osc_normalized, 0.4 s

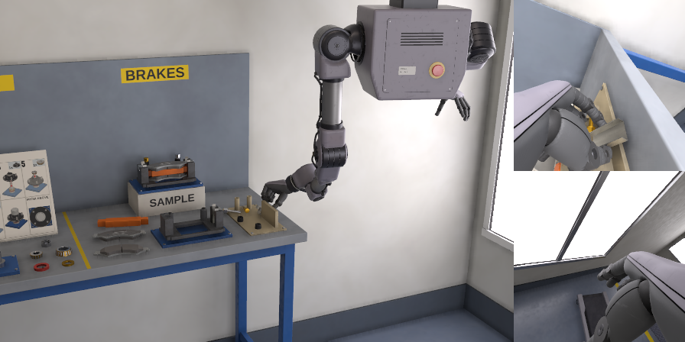R 589 -424 1178, 3 -1 -100, -61 -79 -1, 96, tips 15 -12 123, 26 105 124, 5 106 125, -16 106 122, -40 102 103. L 410 351 875, -14 56 -82, -91 -40 -12, 9, tips 13 -31 124, 22 -65 125, 5 -45 63, -12 -42 56, -28 -39 51. Base. Camera -1898 726 1783, 94 -14 -31, -14 -99 1

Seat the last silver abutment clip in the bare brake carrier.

[0.000, 0.000, 0.000, 0.000, 0.000, 0.000, -1.00, 0.000, 0.000, 0.000, 0.000, 0.000, 0.000, 0.000, 0.000, 0.000, 0.000, 0.000, 0.000, 0.000, 0.000, 0.000, 0.080, 0.021, 0.027, 0.000, 0.000, 0.000, 1.00, 0.000, 0.000, 0.000, 0.000, 0.000, 0.000, 0.000, 0.000, 0.000, 0.000, 0.000, 0.000, 0.000, 0.000, 0.000, 0.000, 0.000, 0.000]
